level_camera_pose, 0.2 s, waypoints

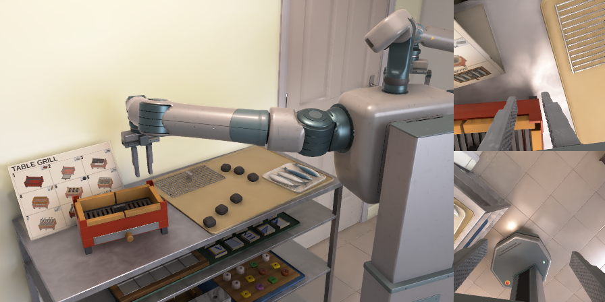R 661 504 1598, 0 100 0, 93 0 -36, 128. L -320 723 1473, 0 100 -1, 88 0 48, 38. Base. Camera 873, 0 40 92, 100 1 0
R665626649500600500593500464128 L420681618500600499588500548038 B500500500

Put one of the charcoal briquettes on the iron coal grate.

L435683631500600499587500550038
